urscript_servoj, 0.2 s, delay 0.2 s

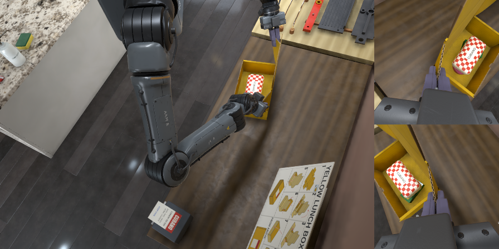R joints -4 49 -48 113 -15 -32 36, 336 -138 986, 42 43 -79, 72 -70 0, 6. L joints 49 53 -94 93 -26 2 41, 419 170 985, 15 -60 -79, -97 -24 0, 6. Torso joints 695. Base. Camera 230 -734 2015, -17 45 -88, 98 3 -17
servoj([-0.0660, 0.8595, -0.8456, 1.9684, -0.2578, -0.5574, 0.6303]) # right
rq_move(238) # right
servoj([0.8486, 0.9212, -1.6403, 1.6265, -0.4473, 0.0400, 0.7152]) # left
rq_move(238) # left
set_torso([0.695])
set_base([0.000, 0.000, 0.0000])

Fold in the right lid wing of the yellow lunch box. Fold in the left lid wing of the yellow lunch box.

servoj([-0.1698, 0.7494, -0.8990, 2.0027, 0.1321, -0.7426, 0.5429]) # right
rq_move(254) # right
servoj([0.7130, 0.9708, -1.5910, 1.7701, -0.2616, -0.2124, 0.8880]) # left
rq_move(254) # left
set_torso([0.696])
set_base([0.000, 0.000, 0.0001])
